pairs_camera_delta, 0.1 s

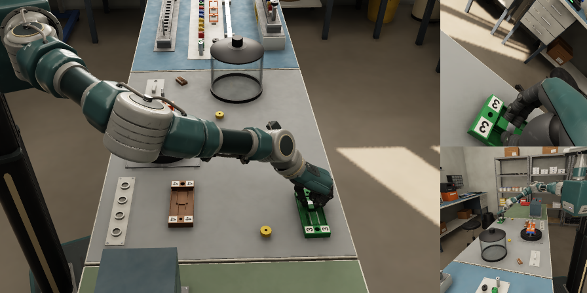R 218 133 1099, 2 77 64, 100 -6 5, 9, tips 15 34 124, 23 59 125, 7 58 125, -10 42 56, -22 42 51. Base. Camera 832, 0 -76 -65

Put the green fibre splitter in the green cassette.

position x=+0 y=+2 z=+1 rotation rx=+0.1 ry=-0.1 rz=+0.2 grip=-9 thumb thumb_x=+0 thumb_y=+4 thumb_z=-1 index index_x=+0 index_y=-2 index_z=+0 middle middle_x=+0 middle_y=-2 middle_z=+0 ring ring_x=+0 ring_y=+0 ring_z=+0 little little_x=+1 little_y=+0 little_z=+1 | base forward=+0 left=+0 turn_left=+0.0
